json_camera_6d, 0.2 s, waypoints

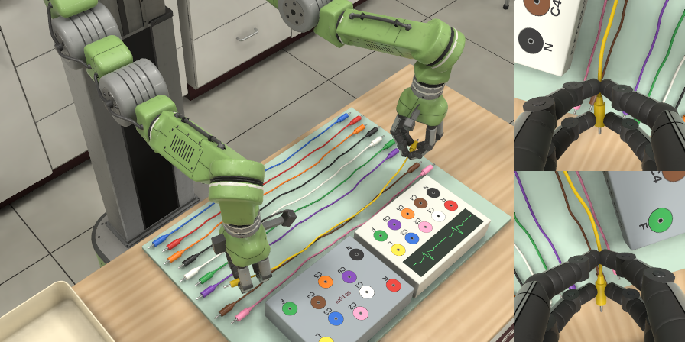R -14 181 1149, 6 65 76, 39 68 -62, 0, tips 18 -5 148, 18 6 148, -18 12 147, -18 -10 147. L 321 -49 1350, -1 70 72, -85 -38 36, 0, tips 18 7 147, 18 -6 147, -18 -10 147, -18 12 147. Base. Camera 1082, -1 -67 -75
{"right": {"position": [-0.014, 0.181, 1.149], "rotation": [0.919, -0.333, 0.210, 0.389, 0.683, -0.618], "gripper": 0.000, "thumb": [0.018, -0.005, 0.148], "index": [0.018, 0.006, 0.148], "middle": [-0.018, 0.012, 0.147], "ring": [-0.018, -0.010, 0.147]}, "left": {"position": [0.321, -0.049, 1.350], "rotation": [-0.527, 0.605, -0.596, -0.850, -0.383, 0.363], "gripper": 0.000, "thumb": [0.018, 0.007, 0.147], "index": [0.018, -0.006, 0.147], "middle": [-0.018, -0.010, 0.147], "ring": [-0.018, 0.012, 0.147]}, "base": [0.000, 0.000, 0.000]}

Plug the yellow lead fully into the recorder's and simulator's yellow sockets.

{"right": {"position": [0.005, 0.178, 1.115], "rotation": [0.976, -0.217, 0.000, 0.163, 0.731, -0.663], "gripper": 0.000, "thumb": [0.018, 0.005, 0.143], "index": [0.018, -0.007, 0.142], "middle": [-0.018, 0.000, 0.142], "ring": [-0.018, 0.001, 0.143]}, "left": {"position": [0.322, -0.047, 1.312], "rotation": [-0.329, 0.618, -0.714, -0.944, -0.237, 0.230], "gripper": 0.000, "thumb": [0.018, -0.002, 0.143], "index": [0.018, 0.007, 0.141], "middle": [-0.018, 0.001, 0.142], "ring": [-0.018, 0.001, 0.143]}, "base": [0.000, 0.000, 0.000]}
